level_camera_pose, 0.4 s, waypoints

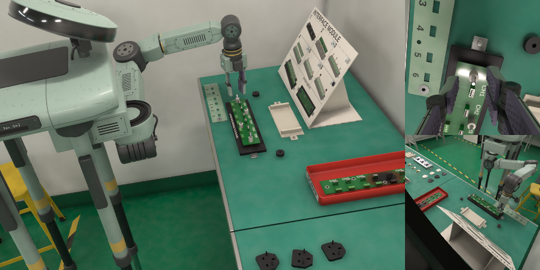R 29 857 1423, 0 100 0, 94 -1 34, 34. Base. Camera 939, -7 59 80, 99 11 0
R507714606500600500594499534034 B500500500

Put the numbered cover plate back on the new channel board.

R490717616500600500598500520066 B499500500
